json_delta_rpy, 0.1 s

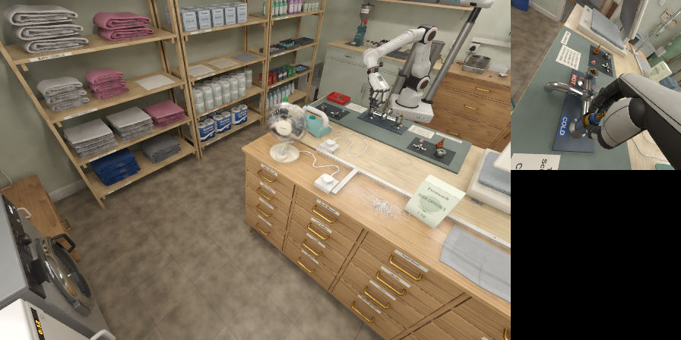R 511 -270 981, -2 0 -100, 63 77 -1, 23, tips 20 44 176, 33 88 178, 8 88 177, -14 58 85, -30 58 77. Base. Camera 2167 -426 1662, -69 -29 -66, -40 91 2

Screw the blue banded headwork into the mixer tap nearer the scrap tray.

{"arm": {"position": {"x": -0.1, "y": 0.4, "z": 1.0}, "rotation": {"roll": 0.2, "pitch": 0.1, "yaw": -9.6}, "grip": 0.06, "ring": {"ring_x": -0.9, "ring_y": 0.6, "ring_z": -2.3}, "little": {"little_x": -0.4, "little_y": 0.8, "little_z": -1.8}}}
